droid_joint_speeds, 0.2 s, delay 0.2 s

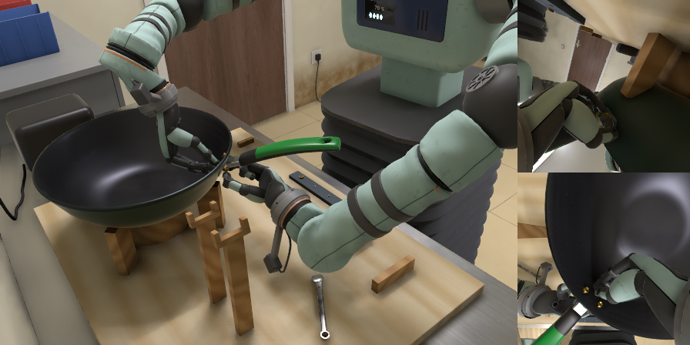R joints 74 38 -61 73 134 -103 132, 498 -48 1005, -51 72 -47, 30 -36 -88, 0, tips 12 38 103, 18 44 105, 4 44 105. L joints 78 33 -115 74 -99 -82 120, 486 -33 996, 54 -75 38, 79 61 7, 6, tips 15 -26 91, 15 -51 92, 6 -38 54. Torso joints 302. Base. Camera 831 484 1397, -52 -65 -56, -75 66 -7

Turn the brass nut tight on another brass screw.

[0.00, 0.00, 0.00, 0.00, 0.00, 0.00, 0.00, 1.00, 0.000, 0.000, 0.000, 0.000, 0.000, 0.000, 0.000, 0.000, 0.000, -0.01, -0.01, 0.01, -0.02, 0.00, -0.02, 0.03, 0.92, -0.005, 0.001, 0.000, 0.000, 0.000, 0.000, -0.002, 0.000, 0.009, 0.000, 0.000, 0.000, 0.00]
